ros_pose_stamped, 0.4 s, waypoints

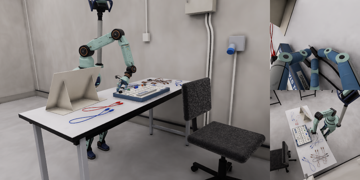R 400 -10 768, 0 -74 -67, -1 67 -74, 17, tips 0 -18 147, 14 7 146, -14 7 146. Base. Camera 1603 -1238 1174, -62 75 -23, 78 63 -3
pose: {position: {x: 0.4002, y: -0.0101, z: 0.7676}, orientation: {x: 0.006, y: -0.914, z: 0.406, w: 0.001}}
gripper: {position: 0.0169}
thumb: {thumb_x: 0.0000, thumb_y: -0.0177, thumb_z: 0.1466}
index: {index_x: 0.0139, index_y: 0.0075, index_z: 0.1463}
middle: {middle_x: -0.0142, middle_y: 0.0073, middle_z: 0.1461}
base: {forward: 0.0000, left: 0.0000, turn_left: 0.000}

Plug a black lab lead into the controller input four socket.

pose: {position: {x: 0.4002, y: -0.0101, z: 0.7675}, orientation: {x: 0.007, y: -0.914, z: 0.405, w: 0.002}}
gripper: {position: 0.0347}
index: {index_x: 0.0190, index_y: 0.0221, index_z: 0.1493}
middle: {middle_x: -0.0190, middle_y: 0.0228, middle_z: 0.1492}
base: {forward: 0.0001, left: 0.0000, turn_left: 0.000}
